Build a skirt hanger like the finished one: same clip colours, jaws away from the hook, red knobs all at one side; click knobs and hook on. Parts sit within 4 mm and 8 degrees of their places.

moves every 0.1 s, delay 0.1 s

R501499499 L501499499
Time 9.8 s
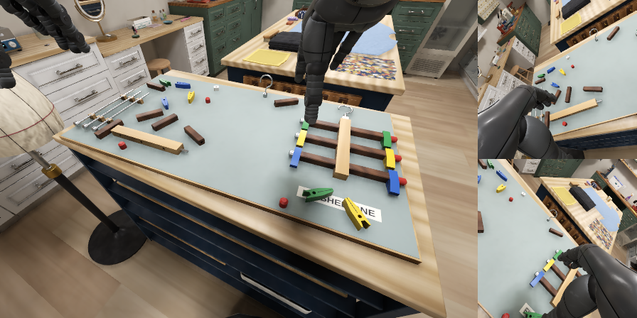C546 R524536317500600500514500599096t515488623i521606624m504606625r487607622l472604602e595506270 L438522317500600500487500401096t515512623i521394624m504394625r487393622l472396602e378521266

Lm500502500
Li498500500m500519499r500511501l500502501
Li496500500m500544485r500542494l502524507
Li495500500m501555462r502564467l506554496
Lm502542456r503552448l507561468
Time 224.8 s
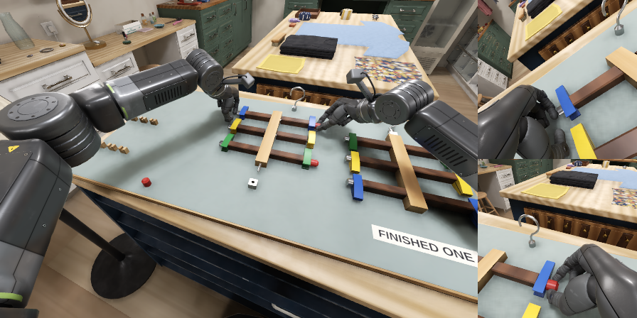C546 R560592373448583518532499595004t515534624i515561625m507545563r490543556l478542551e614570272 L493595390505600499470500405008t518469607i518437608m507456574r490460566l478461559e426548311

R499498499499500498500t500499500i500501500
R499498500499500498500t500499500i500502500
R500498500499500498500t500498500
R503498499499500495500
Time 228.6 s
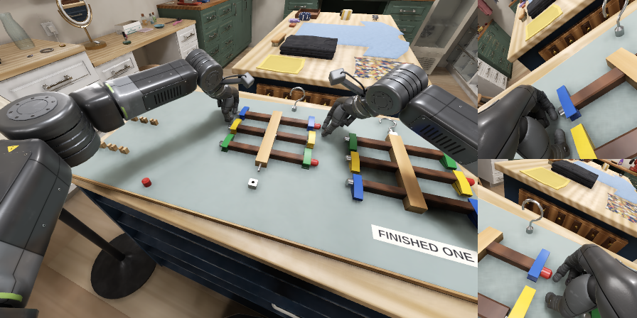C546 R562591367470595509531500595009t515529624i516563625m506543574r490540566l478539559e612563275 L493595390506600498470500405006t518469607i518439607m507456574r490460566l478461559e426548311

Ri499502500
R500497498t500497500i499504500 L499498499
R500489498t500492500i499509500 L499490499
R498480497i500508500 L499481497
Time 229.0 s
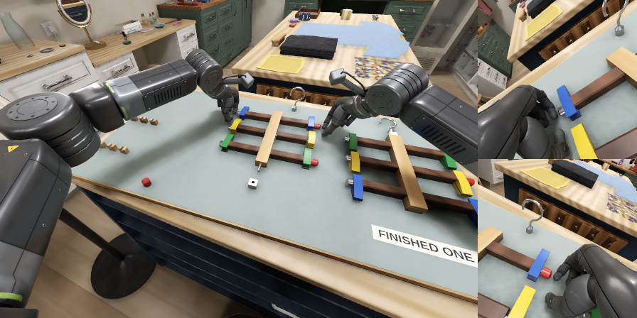C546 R562591367470595509531500595012t515527624i515566625m506543574r490540566l478539559e612563274 L493595390505600498470500405007t518469607i518437607m507456574r490460566l478461559e426548311

R490476486500496498500 L496473489
R478480472499491495500 L492473478
R465485459498485490500e501487500 L487483465500501500500
R455489453498479486500e496486505 L485498457
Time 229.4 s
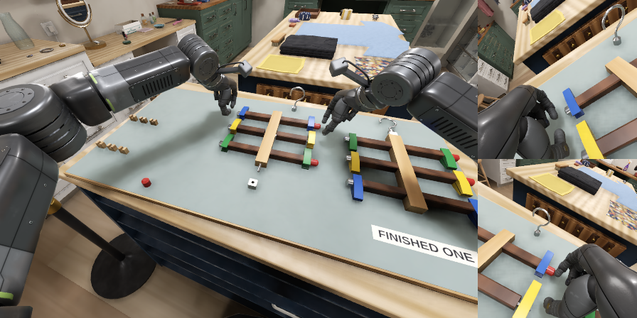C546 R557583360474596507524500597022t515521624i515573625m506543574r490540566l478539559e613560274 L491586385505600499470500405007t518469607i518437607m507456574r490460566l478461559e422544310

R447491452498474483500e490485511 L485514461
R443493455499470481500e482486517 L489522471e478505492
R442494459501468480500e476484521 L495524484
R443495463503468480500 L500518493
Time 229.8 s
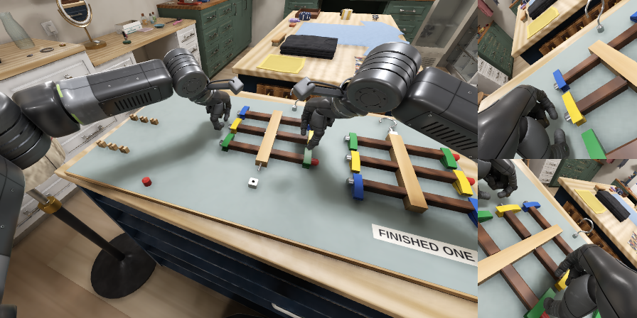C546 R538580343496600500489499599022t515521624i515573625m506543574r490540566l478539559e610554278 L486591372505600499469500405007t518469607i518437607m507456574r490460566l478461559e410544306

R443495465506468481500 L502511498
R444495468508468482500
R445496470510468483500
R446498471512468484500e463485518
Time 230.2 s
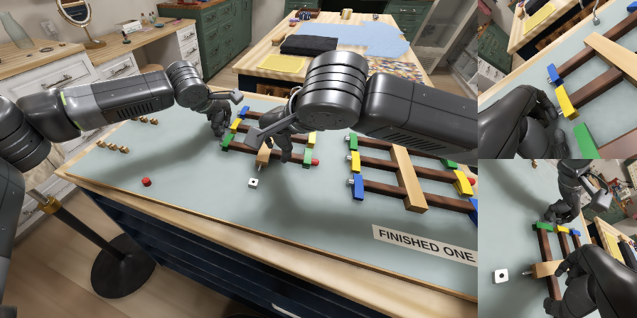C546 R517579330519597512448500585022t515521624i515573625m506543574r490540566l478539559e598548286 L486595371505600498469500405007t518469607i518437607m507456574r490460566l478461559e409545305

R446498473514468485500e462486516
R446499474515469487500e463488514
R446499476516469489500e463491512
R446501477517468491500e465495510 L501500498500500501500
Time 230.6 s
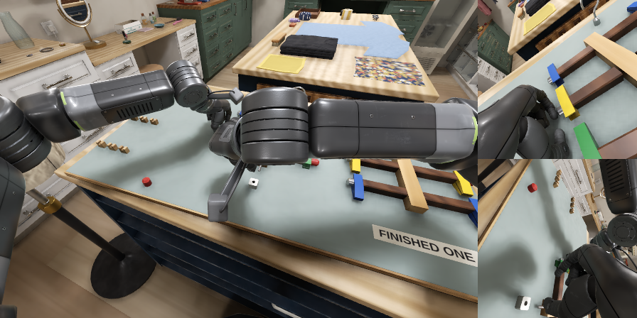C546 R496578321527587540417500556022t515521624i515573625m506543574r490540566l478539559e584543293 L487595371505600498469500405007t518469607i518437607m507456574r490460566l478461559e409545305

R445501480519468492500e467498509
R444502482519468494500e467499507 L501499499
R444503485519470497500
R444503489517472499500
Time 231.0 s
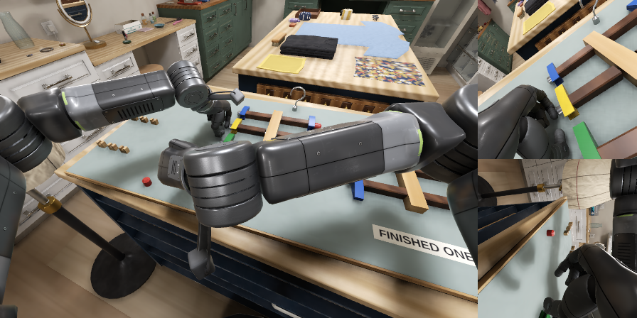C546 R474579315512571569401501517022t515521624i515573625m506543574r490540566l478539559e570541296 L486595371505600498469500405007t518469607i518437607m507456574r490460566l478461559e410545305

R449504494514478501500
R454504499509485501500
R459506505505492501500
R463507510e468505500
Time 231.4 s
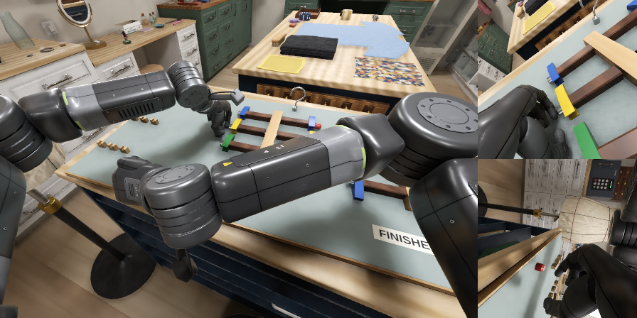C546 R453580314492558581401501490022t515521624i515573625m506543574r490540566l478539559e558544298 L487596371505600498469500405007t518469607i518437607m507456574r490460566l478461559e410545306

R474507514
R484505514
R494503510
hold
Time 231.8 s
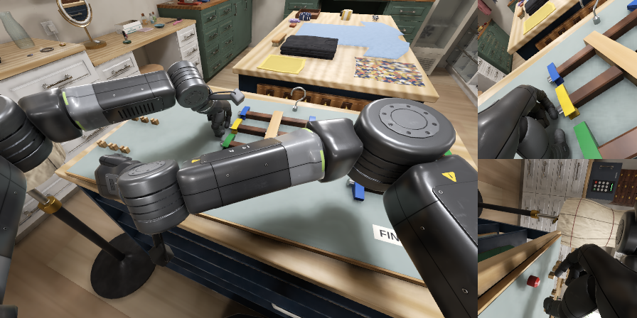C546 R444583319491558581401501489022t515521624i515573625m506543574r490540566l478539559e549546298 L487596371505600498469500405007t518469607i518437607m507456574r490460566l478461559e410545306

hold
hold
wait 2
R502499499
hold
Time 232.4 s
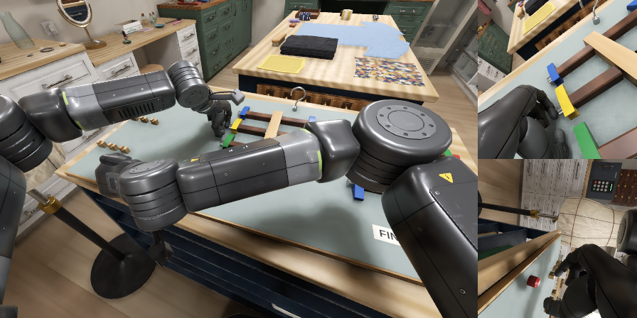C546 R443583320491558581401500488022t515521624i515573625m506543574r490540566l478539559e548546298 L487596371505600498469500405007t518469607i518437607m507456574r490460566l478461559e410545306

hold
hold
R502505499t500503500i500498500
R502512499t500505500i500496500e502519502
R502517499500501501500t500505500i500496500e501529502
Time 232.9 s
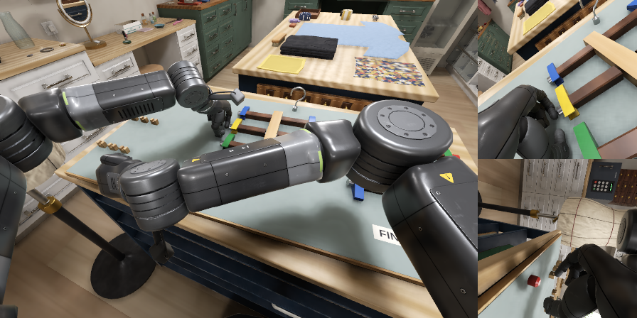C546 R444584320491557581401500488022t515521624i515573625m506543574r490540566l478539559e549547298 L487596371505600498469500405007t518469607i518437607m507456574r490460566l478461559e410545306

R501517499t500504500i500496500e500527501
R501512499t500504500i500496500e500516500
R500509499i500496500
Rt500504500i500495500
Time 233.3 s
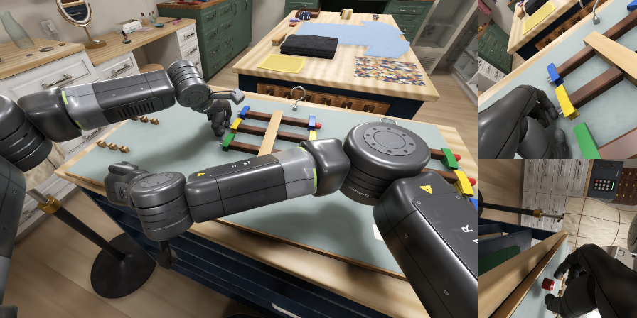C546 R444590320491558581401499489014t515527624i516568625m506543574r490540566l478539559e549555298 L487595371505600498469500405007t518469607i518437607m507456574r490460566l478461559e410545305

R501501499t500504500i500495500
Rt500504500i500495500
Rt500504500i500495500
Rt500504500i500495500
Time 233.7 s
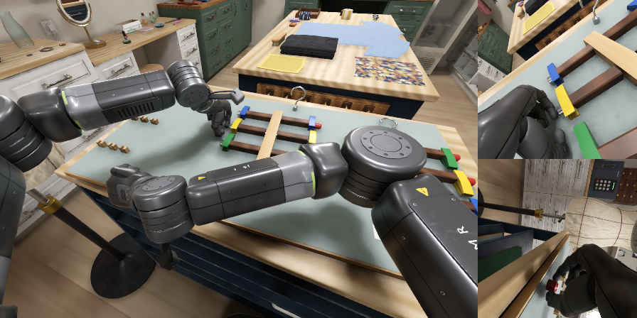C546 R444591320491557581401499489007t515531624i516563626m506543574r490540566l478539559e549557298 L487595371505600498469500405007t518469607i518437607m507456574r490460566l478461559e410545305

Rt500503499i500496499
Rt501510497i501490496m500500498r500500498l501500498
R500494499t502516494i503484493m500500497r500500497
R500485499t502517494l501500497
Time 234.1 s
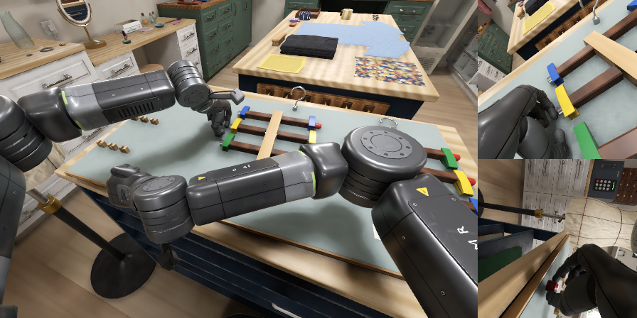C546 R444591320491557581401499489005t515532624i515561625m506543574r490540566l479539559e549557298 L487595371505600498469500405007t518469607i518437607m507456574r490460566l478461559e410545305

R506478495t502517494i503485495m500500497r500500497
R517476488499501500500i502485495m500500497r500500497l501500498
R529480485495506500500m500500497l500500498
R539484488490514499500i502484494m500500497r500500497l500500498e519483500
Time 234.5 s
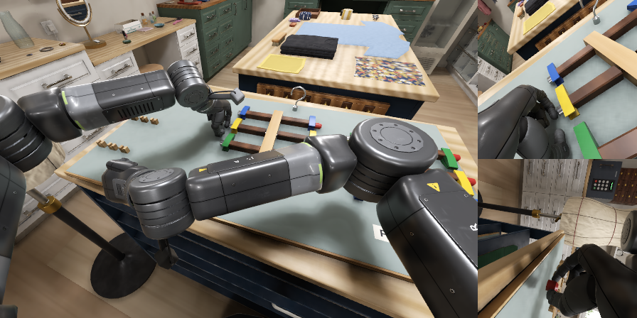C546 R446585318491558581401499490003t515533624i516560625m506544570r490540562l479539556e551553298 L487595371505600498469500405007t518469607i518437607m507456574r490460566l478461559e410545305

R546488494484521500500e521474498
R552490499480526501500m500500497r500501497l500501498e525475497
R555491503478529504500e528485496
R555494506478530506500m500500497r500501498l500501498
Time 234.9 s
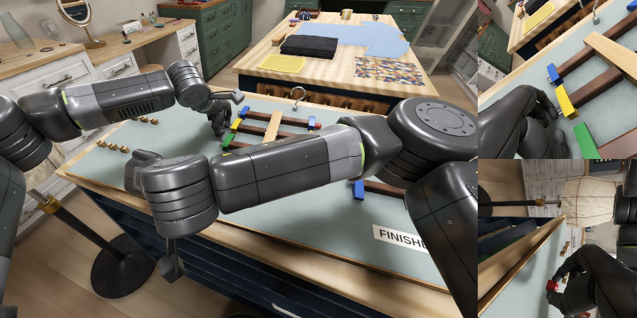C546 R463581315509572569401499513004t515533624i516560625m506544567r490540559l479540554e559545298 L487595371505600498469500405007t518469607i518437607m507456574r490460566l478461559e410545306

R555495509479531508500
R556497511480531509500
R556497513481530511500m500501498r499501499l500501499
R555498514482530514500e543520489
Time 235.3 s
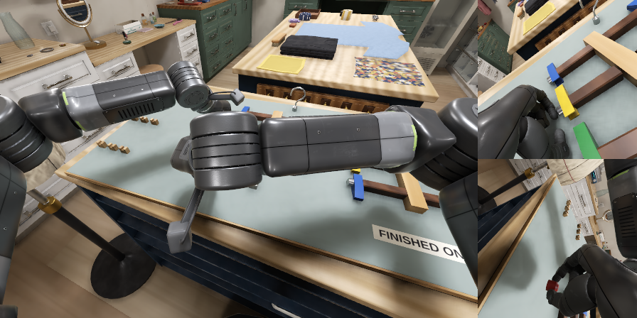C546 R485580317522589539414499551004t515533624i516560625m506544564r490541557l478541552e573546296 L487596371505600498469500405007t518469607i518437607m507456574r490460566l478461559e410545306

R556499515484530516500e546523485
R557500516485530517500r500501499
R557501518487529518500
R557502519489529519500
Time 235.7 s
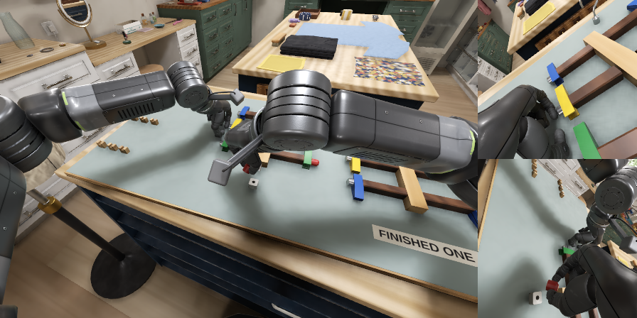C546 R506580322512599510441499581004t515533624i516560625m506545562r490542556l478542551e590554291 L486596371505600498469500405007t518469607i518437607m507456574r490460566l478461559e410545305

R558503520492530520500
R559504522494530520500
R559506525496530521500
R559507528498529522500e535518462
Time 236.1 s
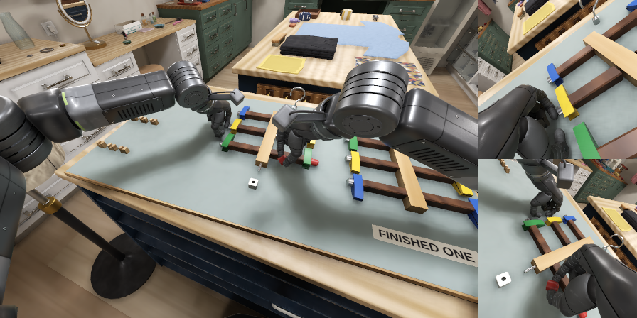C546 R527581330487599498478499597004t515533624i516560625m506545562r490543556l478542551e608562279 L486596371505600498469500405007t518469607i518437607m507456574r490460566l478461559e409545305

R556509530500527521500e529516464
R553509532502525519500
R544510531502521515500
R535509530502516511500
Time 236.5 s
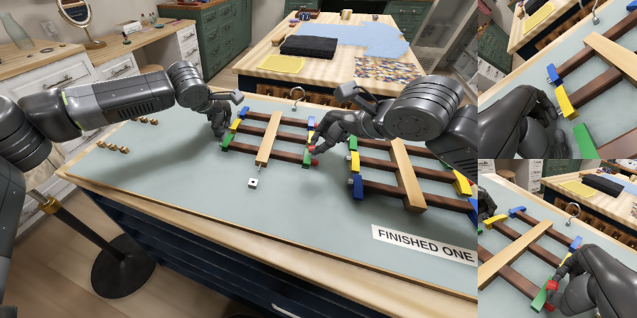C546 R548585342460591506515500599004t515533624i516560625m506545562r490543556l478542551e619569265 L486595371504600498469500405007t518469607i518437607m507456574r490460566l478461559e409545306

R523510523502510507500
R512512514502506503500
R504510505
R501506501
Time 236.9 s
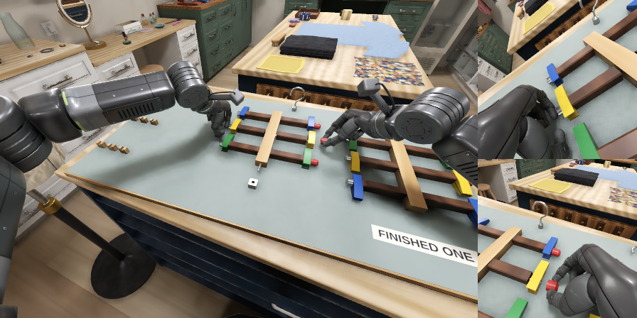C546 R558589352451586515531500595004t515533624i516560625m506545562r490543556l478542551e621573261 L486596371504600498469500405007t518469607i518437607m507456574r490460566l478461559e409545305

hold
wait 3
R499498499
R498498499
R497498499
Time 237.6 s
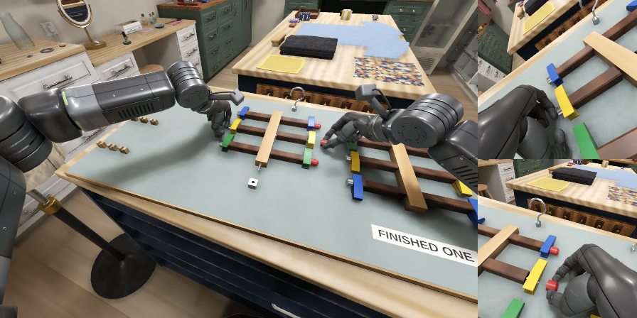C546 R559591353452586516531500595004t515533624i516560625m506545562r490543556l478542551e621574261 L486596371504600498469500405007t518469607i518437607m507456574r490460566l478461559e409545306

hold
hold
hold
R497499500500500501500
R495500501500501501500
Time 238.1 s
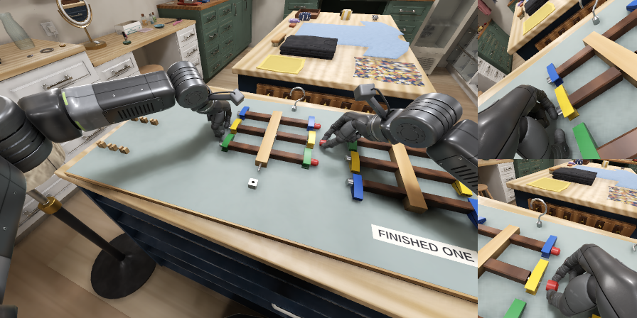C546 R558591353452586516531500595004t515533624i516560625m506545562r490543556l478542551e621574262 L486596371504600498469500405007t518469607i518437607m507456574r490460566l478461559e409545306

R494500501501501503500
R495500501502501503500
R496499500501500503500
R497499500
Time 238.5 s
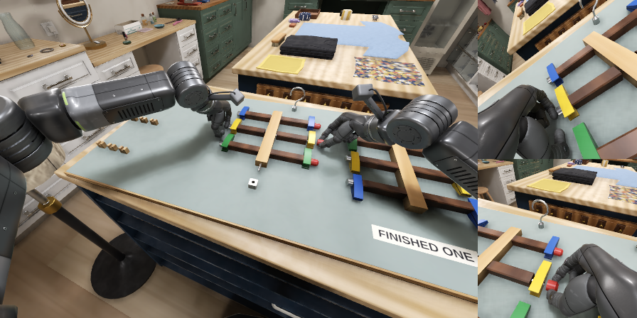C546 R556591353449584517532500595004t515533624i516560625m506545562r490543556l478542551e620575262 L486596371504600498469500405007t518469607i518437607m507456574r490460566l478461559e409545306

R496499500501500502500
R496500500502500503500
R496500500501500503500
R497499500
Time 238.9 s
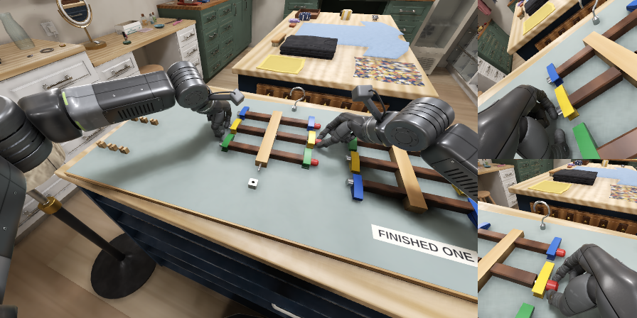C546 R555591354447583518532500595004t515533624i516560625m506545562r490543556l478542551e620576262 L486596371504600498469500405007t518469607i518437607m507456574r490460566l478461559e409545306

hold
hold
hold
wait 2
Li499499501
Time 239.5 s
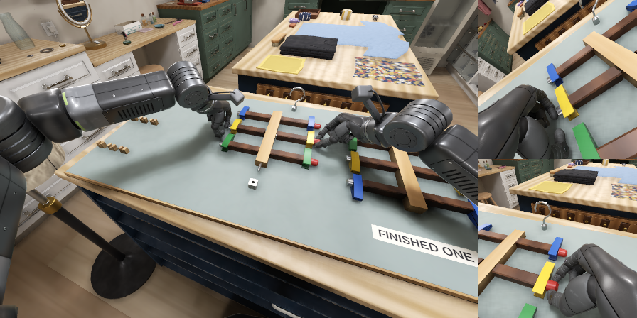C546 R554591354446582518532500595004t515533624i516560625m506545562r490543556l478542551e620576262 L486596371504600498469500405007t518469607i518437607m507456574r490460566l478461559e409545306

R500499499
hold
hold
Rt501508498i501492498 L501498499
R499499499500500499500t499500500i500499500 L502498499500500499500i500500499
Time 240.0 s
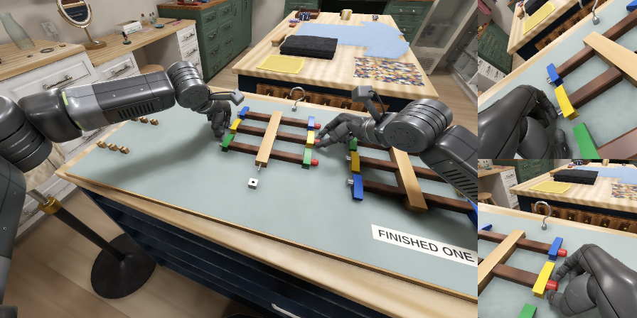C546 R554591354446582518532500595004t515533624i516560625m506545562r490543556l478542551e620576262 L486596371504600498469500405008t518469607i518436608m507456574r490460566l478461559e409545306

R499499499500500498500t500499500i500501500
R499499499500500498500t500498500i500501500
R499498499499500498500t501498500i500502500
R500498499499500497500
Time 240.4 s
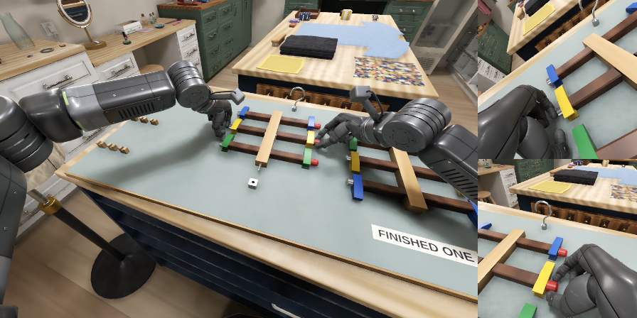C546 R554591354447583518532500595008t515531624i516562626m506545562r490543556l478542551e619576262 L487595371505600498469500405008t518469607i518436607m507456574r490460566l478461559e409545306

R503498499498500494500
R507499498498499491500t500499500i500501500m500500502r500498503l500499501
R508498495497499490500i500501500m500499507r500498506l501498505
R507498491496499489500t500499500m500499505r500499505l500499504
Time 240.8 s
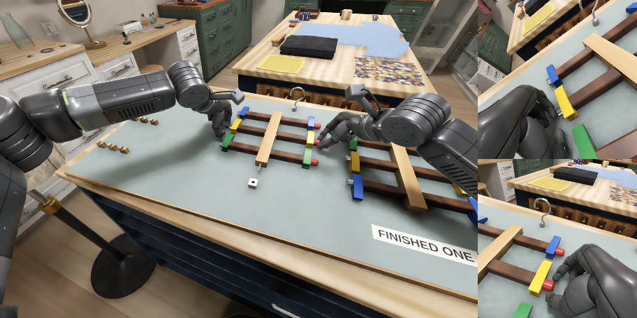C546 R556592354454588516532500595010t515530624i516564626m506545563r490541557l478541551e619574264 L487595371505600498469500405008t518469607i518436607m507456574r490460566l478461559e409545306

R503498489496500489500i499501500m500499507r500500503l500499503
R499498488497500489500t500499500m500500505r500500502l500500502
R496498490498499491500m500500505r500500502e498491506
R495498492498499494500r500500502l501500502
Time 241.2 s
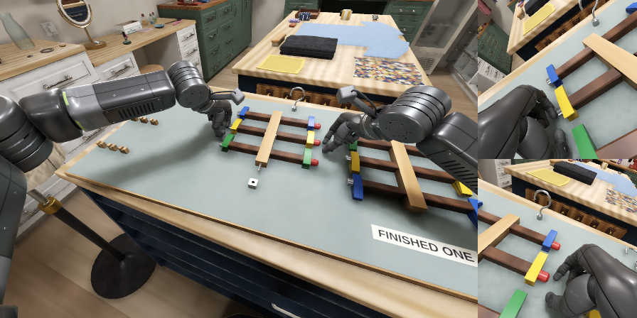C546 R557591350467594511531499595010t515529624i515565626m506543571r490541562l478540556e618571266 L487595371505600498469500405008t518469607i518436607m507456574r490460566l478461559e409545306

R497499495m500500502r500500502
Rr500500502l500500502
Rr500500502l500500502
hold
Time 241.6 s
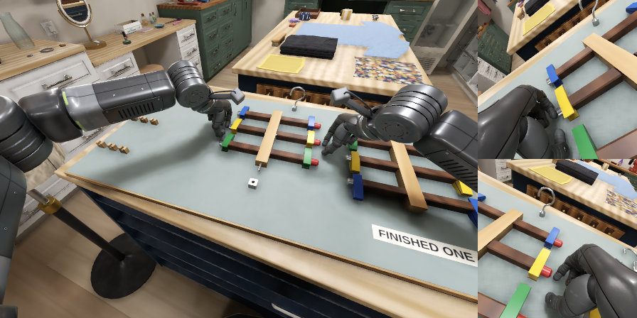C546 R557591348471595510531500595011t515528624i515565626m506543574r490541564l478540558e618569267 L487595371505600498469500405008t518469607i518436607m507456574r490460566l478461559e409545306

hold
R499498500
R497498500 L500499499501499500500
R494498501 L502499498
R492498501 L504499497
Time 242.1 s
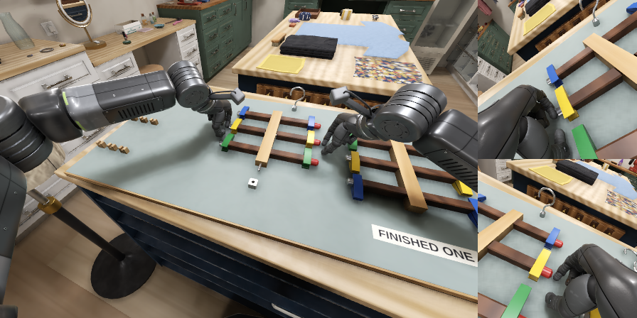C546 R556591348470595510531500595011t515528624i515565626m506543574r490541565l478540559e618569267 L487595371505600499470500405008t518469607i518436607m507456574r490460566l478461559e409545306

R491498501 L506498496
R490498500500500500500 L507498496
R488499500 L510498495
R486499500 L512499494i500501500
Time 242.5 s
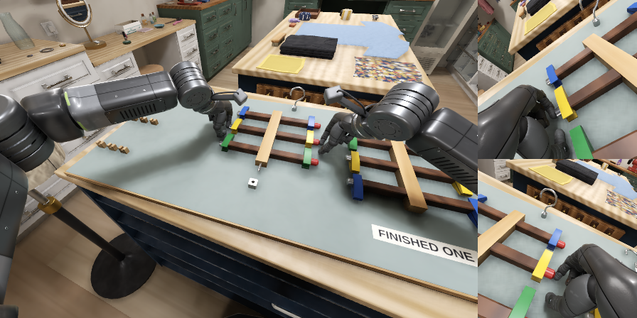C546 R554591349472595510532500595011t515528624i515566626m506543574r490541565l478540559e616569269 L488595371505600499471500404008t518469607i517435608m507456574r490460566l478461559e410545306

R485499500i501498499 L513499493i500502500
R485499500 L514499493
Ri501496499 Li501503499
R486498501i501495499 Li501504499
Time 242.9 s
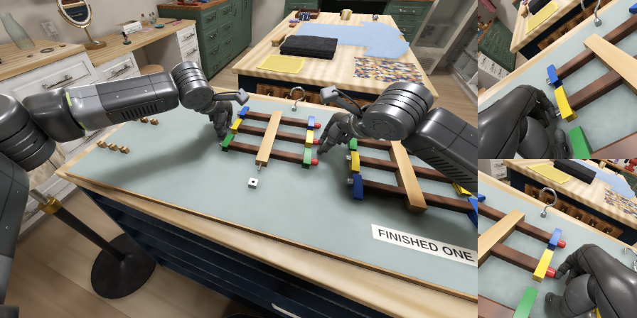C546 R554591349473596510534500594013t515528624i514569626m506543574r490541565l478540559e615569270 L488595371505600499473501404009t518469607i517434609m507456574r490460566l478461559e410545306

R490498500i501494499 L510499495
R494498499i502493499 L507499496i501505498
R497499498i502492499 L503499498
R501499498 L500499499
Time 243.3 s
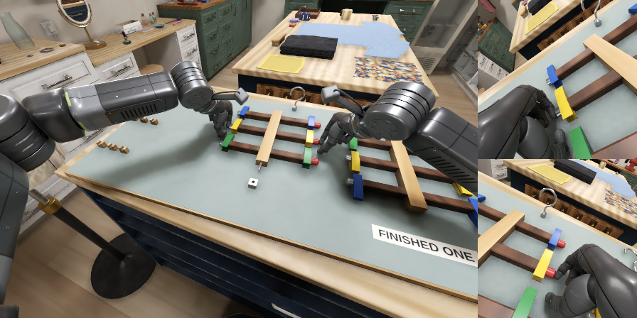C546 R554591349472595510533500594012t515528624i515567625m506543574r490541565l478540559e616569270 L488595371505600499472500404008t518469607i517436608m507456574r490460566l478461559e410545306

R503499498i501494499 L497499500
R505498498 L495499500
R504498498
Ri500501500 L497499500i500499500
